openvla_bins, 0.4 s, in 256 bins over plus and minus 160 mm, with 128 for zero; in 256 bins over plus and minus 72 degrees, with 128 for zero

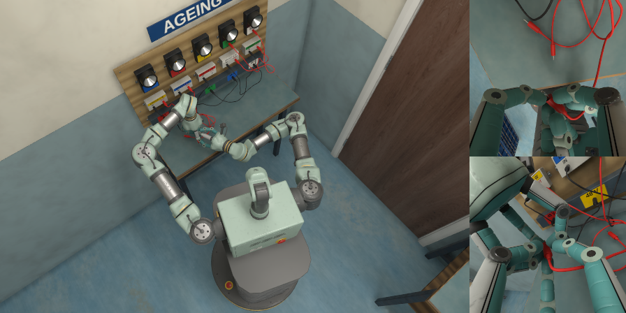R -168 -111 1560, -84 -40 36, 33 13 93, 17, tips 0 -16 147, 14 8 147, -15 8 147. L -192 -111 1572, 3 45 89, 58 -73 35, 9, tips 0 16 132, 9 -5 132, -10 -5 132. Base. Camera 2298, -3 -45 -89

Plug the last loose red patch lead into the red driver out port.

128 128 129 128 128 128 13 128 132 128 124 125 128 128 128 128 128 128 128 128 128 128 0 128 128 128 128 128 128 128 128 128 128 128 128
